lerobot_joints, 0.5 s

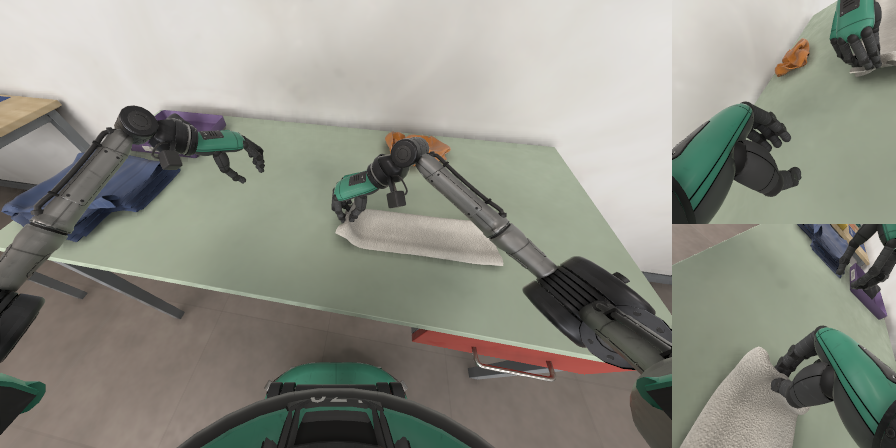R joints 48 28 -45 94 70 -75 -37, 491 -30 846, 0 1 -100, 17 99 0, 3, tips 16 38 124, 21 57 127, 9 55 127, -13 47 121, -28 49 110. L joints 44 48 -27 90 87 -64 -39, 575 215 919, 14 -21 -97, -56 79 -25, 36, tips 15 -21 124, 21 -72 126, 4 -72 125, -13 -72 122, -28 -75 109. Torso joints 245. Base. Head 0 46. Camera 133 0 1289, 60 0 -80, 0 -100 0
{"right_j1.pos": 48.2, "right_j2.pos": 28.1, "right_j3.pos": -45.3, "right_j4.pos": 94.1, "right_j5.pos": 70.3, "right_j6.pos": -74.9, "right_j7.pos": -37.3, "right_grip.pos": 3, "right_thumb_x.pos": 16.2, "right_thumb_y.pos": 37.9, "right_thumb_z.pos": 124.4, "right_index_x.pos": 21.3, "right_index_y.pos": 56.9, "right_index_z.pos": 126.9, "right_middle_x.pos": 9.1, "right_middle_y.pos": 54.9, "right_middle_z.pos": 127.0, "right_ring_x.pos": -12.9, "right_ring_y.pos": 47.2, "right_ring_z.pos": 121.4, "right_little_x.pos": -28.0, "right_little_y.pos": 49.1, "right_little_z.pos": 109.7, "left_j1.pos": 43.8, "left_j2.pos": 47.5, "left_j3.pos": -27.4, "left_j4.pos": 90.1, "left_j5.pos": 87.3, "left_j6.pos": -63.6, "left_j7.pos": -39.5, "left_grip.pos": 37, "left_thumb_x.pos": 15.3, "left_thumb_y.pos": -21.3, "left_thumb_z.pos": 124.4, "left_index_x.pos": 20.9, "left_index_y.pos": -72.1, "left_index_z.pos": 125.6, "left_middle_x.pos": 3.8, "left_middle_y.pos": -72.2, "left_middle_z.pos": 125.1, "left_ring_x.pos": -12.7, "left_ring_y.pos": -72.4, "left_ring_z.pos": 121.6, "left_little_x.pos": -27.6, "left_little_y.pos": -74.5, "left_little_z.pos": 109.1, "t1.pos": 244.7, "forward.pos": 0.0, "left.pos": 0.0, "turn_left.pos": 0.0, "pan.pos": 0.0, "tilt.pos": 45.7}

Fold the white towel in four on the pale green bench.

{"right_j1.pos": 48.6, "right_j2.pos": 27.4, "right_j3.pos": -45.6, "right_j4.pos": 93.7, "right_j5.pos": 69.9, "right_j6.pos": -75.0, "right_j7.pos": -36.9, "right_grip.pos": 60, "right_thumb_x.pos": 15.0, "right_thumb_y.pos": 10.6, "right_thumb_z.pos": 124.4, "right_index_x.pos": 21.1, "right_index_y.pos": 82.4, "right_index_z.pos": 125.2, "right_middle_x.pos": 3.9, "right_middle_y.pos": 82.0, "right_middle_z.pos": 125.5, "right_ring_x.pos": -12.8, "right_ring_y.pos": 80.4, "right_ring_z.pos": 122.1, "right_little_x.pos": -28.3, "right_little_y.pos": 79.8, "right_little_z.pos": 109.7, "left_j1.pos": 43.8, "left_j2.pos": 47.5, "left_j3.pos": -27.4, "left_j4.pos": 90.1, "left_j5.pos": 87.3, "left_j6.pos": -63.6, "left_j7.pos": -39.4, "left_grip.pos": 37, "left_thumb_x.pos": 15.2, "left_thumb_y.pos": -21.1, "left_thumb_z.pos": 124.3, "left_index_x.pos": 20.9, "left_index_y.pos": -72.0, "left_index_z.pos": 125.6, "left_middle_x.pos": 4.0, "left_middle_y.pos": -72.5, "left_middle_z.pos": 125.3, "left_ring_x.pos": -12.6, "left_ring_y.pos": -72.7, "left_ring_z.pos": 121.8, "left_little_x.pos": -27.3, "left_little_y.pos": -74.5, "left_little_z.pos": 109.3, "t1.pos": 244.7, "forward.pos": 0.0, "left.pos": 0.0, "turn_left.pos": 0.0, "pan.pos": 0.0, "tilt.pos": 45.7}
